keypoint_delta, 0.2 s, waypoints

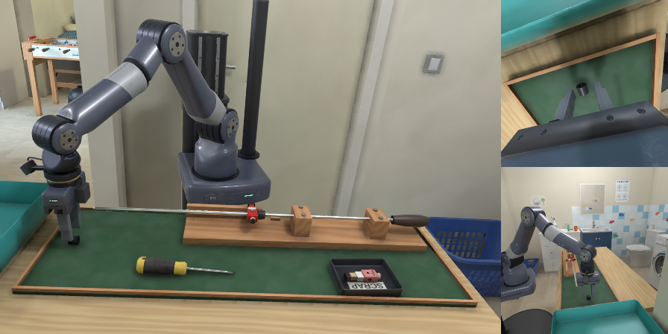R -359 508 704, 0 100 1, -4 -1 100, 38. Base. Camera 1332, 3 42 91, 100 -8 0

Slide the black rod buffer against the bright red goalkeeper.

R501516495500501500500501500 B500500500
